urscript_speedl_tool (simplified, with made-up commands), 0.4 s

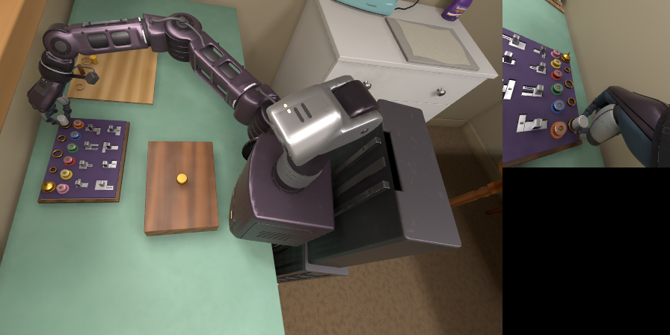R -366 637 415, 0 100 1, -57 0 -82, 9, tips 13 23 104, 13 53 105, 5 36 58, -8 35 52, -18 33 47. Base. Camera 1490, 20 87 45, 97 -23 0

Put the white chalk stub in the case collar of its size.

speedl(in_tool([0.001, 0.000, 0.010, 0.02, -0.01, 0.00]), a=5)
rq_move(255)
set_thumb([0.000, 0.000, 0.000])
set_index([0.000, 0.000, 0.000])
set_middle([0.000, 0.000, 0.000])
set_ring([0.000, 0.000, 0.000])
set_little([0.000, 0.000, 0.000])
set_base([0.000, 0.000, 0.000])
